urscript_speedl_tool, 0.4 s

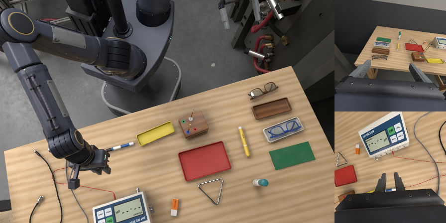R -215 870 37, 24 93 -28, -97 22 -8, 22. L 272 781 558, 27 47 -84, -95 -2 -32, 110. Camera 1022, 0 96 27, 100 0 0

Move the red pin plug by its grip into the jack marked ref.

speedl(in_tool([0.039, 0.022, 0.104, -0.22, 0.35, -0.53]), a=5) # right
rq_move(203) # right
speedl(in_tool([0.000, 0.000, 0.000, 0.00, 0.00, 0.00]), a=5) # left
rq_move(0) # left
